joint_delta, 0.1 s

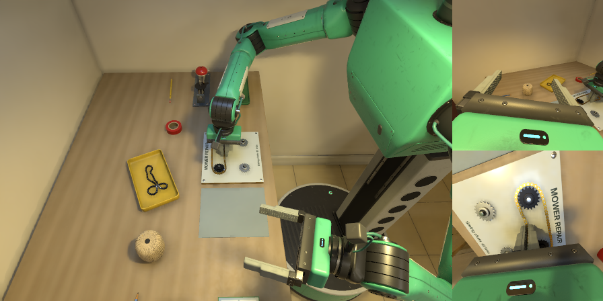R joints 57 36 -80 107 -118 88 -9, 503 -127 26, 0 0 -100, 98 -21 -1, 4. L joints -10 25 21 143 -123 50 -25, 489 297 312, 90 -42 -7, -43 -88 -20, 110. Torso joints 678. Camera 571 488 803, -8 -62 -78, -99 13 -1

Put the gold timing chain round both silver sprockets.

R503498507503505510527496
